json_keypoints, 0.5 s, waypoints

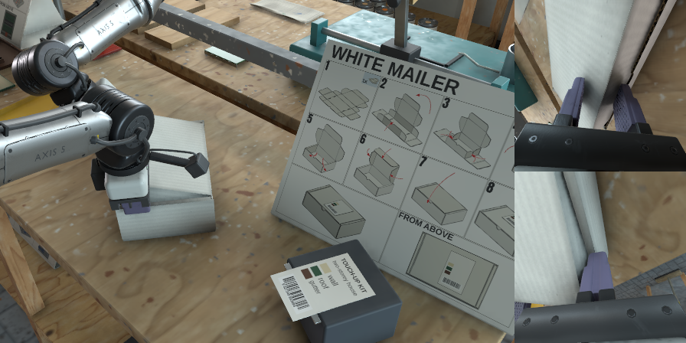R 399 -184 81, -5 17 -98, 28 -94 -18, 0. L 343 -54 104, 53 17 -83, -79 -25 -56, 40. Base. Camera 660 -738 604, -11 78 -62, 99 13 0
{"right": {"points": [405.0, -204.3, 198.9, 396.3, -174.4, 82.6, 401.9, -193.3, 79.0]}, "left": {"points": [279.5, -74.7, 203.5, 319.1, -61.8, 87.1, 366.7, -46.8, 120.3]}, "base": [0.0, 0.0, 0.000]}

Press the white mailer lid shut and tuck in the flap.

{"right": {"points": [403.9, -204.1, 196.5, 395.5, -174.4, 80.1, 401.1, -193.4, 76.6]}, "left": {"points": [308.5, -64.7, 212.8, 290.5, -70.5, 87.7, 365.8, -46.6, 101.4]}, "base": [0.1, -0.1, 0.000]}
